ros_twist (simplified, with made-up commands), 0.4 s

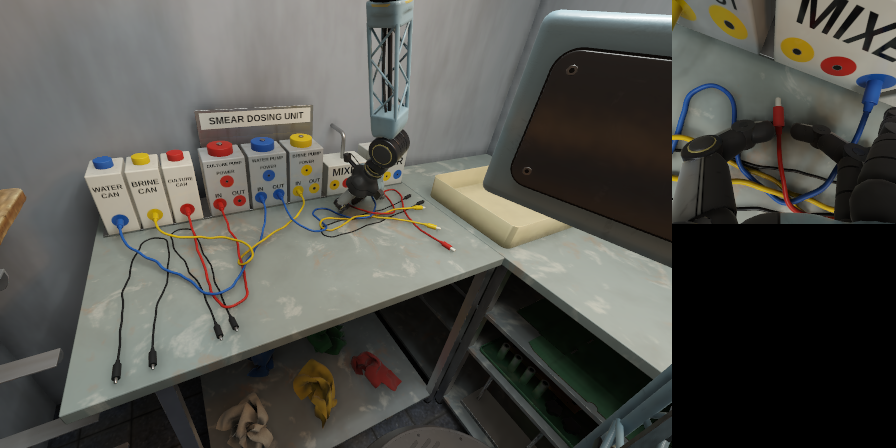R 714 -257 813, 48 -8 -87, 0 -100 9, 18, tips 0 -23 159, 30 125 156, 0 18 161, -30 123 159. Camera 119 391 1332, 59 -58 -56, -67 -74 7

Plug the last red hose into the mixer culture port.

twist: {linear: {x: 0.000, y: 0.000, z: 0.000}, angular: {x: 0.00, y: 0.00, z: 0.00}}
gripper: {position: 0.009}
thumb: {thumb_x: 0.000, thumb_y: 0.014, thumb_z: -0.003}
index: {index_x: 0.000, index_y: 0.000, index_z: 0.000}
middle: {middle_x: 0.000, middle_y: -0.015, middle_z: -0.002}
ring: {ring_x: 0.000, ring_y: 0.000, ring_z: 0.000}
